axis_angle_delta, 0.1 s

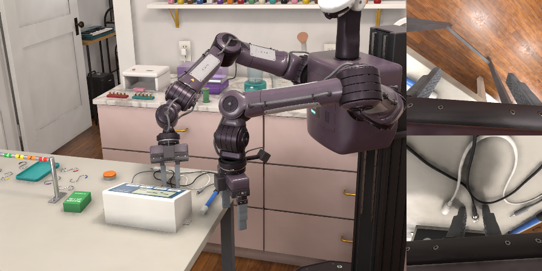R 634 34 16, 11 49 -87, -98 21 0, 26. L 527 276 29, 0 0 -100, 0 100 0, 110. Camera 919 1409 688, -26 -90 -35, -96 29 -4

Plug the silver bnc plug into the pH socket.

right position: -0.1 -0.1 0.0; gripper: 0.0
left position: 0.0 0.0 0.0; rotation: 0.78 -0.63 -0.02 0.1
